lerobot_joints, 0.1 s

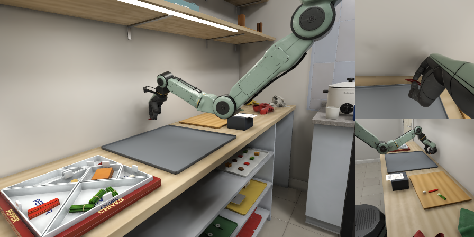R joints -6 39 77 -16 -82 37, 819 50 77, 7 12 -99, 86 -50 0, 0, tips 22 42 128, 25 66 131, 8 53 80, -13 50 71. Torso joints 578. Base. Camera -56 850 333, 64 -74 -21, -76 -64 -4
{"j1.pos": -6.3, "j2.pos": 39.4, "j3.pos": 77.2, "j4.pos": -15.8, "j5.pos": -81.7, "j6.pos": 36.6, "grip.pos": 0, "thumb_x.pos": 22.4, "thumb_y.pos": 41.7, "thumb_z.pos": 128.1, "index_x.pos": 25.0, "index_y.pos": 66.1, "index_z.pos": 130.9, "middle_x.pos": 8.1, "middle_y.pos": 52.9, "middle_z.pos": 79.5, "ring_x.pos": -13.3, "ring_y.pos": 50.5, "ring_z.pos": 71.0, "t1.pos": 578.1, "forward.pos": 0.0, "left.pos": 0.0, "turn_left.pos": 0.0}

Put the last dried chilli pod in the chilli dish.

{"j1.pos": -9.7, "j2.pos": 39.6, "j3.pos": 77.0, "j4.pos": -10.7, "j5.pos": -80.5, "j6.pos": 28.3, "grip.pos": 0, "thumb_x.pos": 23.1, "thumb_y.pos": 45.2, "thumb_z.pos": 126.6, "index_x.pos": 25.6, "index_y.pos": 62.2, "index_z.pos": 128.9, "middle_x.pos": 8.0, "middle_y.pos": 52.7, "middle_z.pos": 79.2, "ring_x.pos": -13.2, "ring_y.pos": 50.4, "ring_z.pos": 71.1, "t1.pos": 578.1, "forward.pos": 0.0, "left.pos": 0.0, "turn_left.pos": 0.0}
